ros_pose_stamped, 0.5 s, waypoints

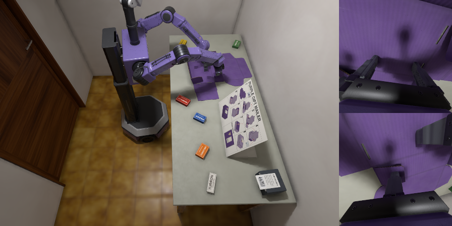R 652 -120 41, 23 19 -95, 4 98 20, 0. L 582 14 17, 18 -1 -98, 3 100 0, 94. Base. Camera 113 -1143 1193, 7 53 -85, 99 -16 -1
right_pose: {position: {x: 0.6519, y: -0.1200, z: 0.0408}, orientation: {x: 0.033, y: 0.988, z: 0.099, w: 0.115}}
right_gripper: {position: 0.0000}
left_pose: {position: {x: 0.5821, y: 0.0143, z: 0.0169}, orientation: {x: 0.017, y: 0.996, z: -0.002, w: 0.089}}
left_gripper: {position: 0.0940}
base: {forward: 0.0000, left: 0.0000, turn_left: 0.000}

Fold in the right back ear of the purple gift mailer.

right_pose: {position: {x: 0.6549, y: -0.1189, z: 0.0322}, orientation: {x: 0.028, y: 0.991, z: 0.086, w: 0.096}}
left_pose: {position: {x: 0.5821, y: 0.0140, z: 0.0008}, orientation: {x: 0.017, y: 0.996, z: -0.004, w: 0.086}}
